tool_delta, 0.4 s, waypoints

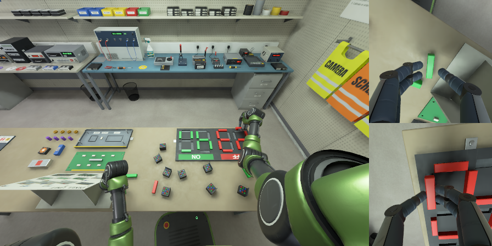R 456 788 618, 0 100 0, 1 0 -100, 13, tips 0 -15 145, 12 16 146, -12 15 147. L -369 776 170, 0 100 0, -92 0 -39, 30, tips 0 24 146, 12 -23 147, -12 -23 147. Base. Camera 1626, 0 76 65, 100 0 0

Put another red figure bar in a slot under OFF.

R499501525499500498487t500505498i500496498m500494498 L501501544500500499492t500495500i500504500m500504500 B500500500
